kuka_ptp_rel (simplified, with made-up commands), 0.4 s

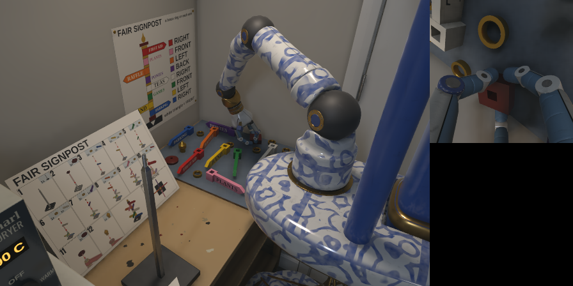R joints 31 65 -3 81 -26 52 -9, 398 -339 28, -42 -20 -88, 91 -12 -41, 36, tips 0 -13 147, 11 5 147, -45 26 147. Torso joints 570. Base. Camera -40 668 715, 44 -71 -54, -85 -53 1

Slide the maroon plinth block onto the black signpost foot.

PTP_REL {A1 -0.37, A2 -2.80, A3 0.07, A4 1.96, A5 0.23, A6 0.85, A7 -0.15}
GRIP(20.8)
